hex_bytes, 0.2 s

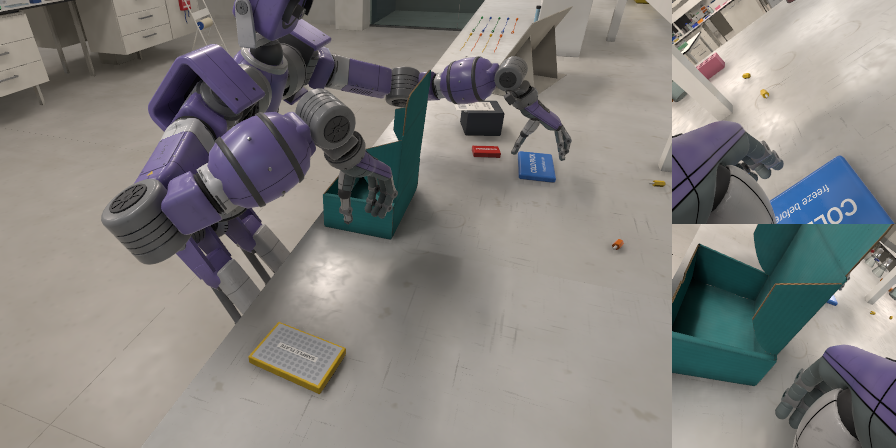R 34 443 711, -7 100 -5, 75 8 66, 40, tips 15 20 124, 21 74 125, 4 74 125, -12 75 122. L 524 530 1128, -1 100 0, -96 -1 29, 96, tips 15 12 123, 21 -106 124, 4 -106 125, -12 -107 122. Base. Camera 1479, -1 55 83, 100 2 0

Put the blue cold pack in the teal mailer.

80080080080080080096A80080080080080080080080080080080080080E7E28FE800800800000800800800800800800800800800800800800800800800
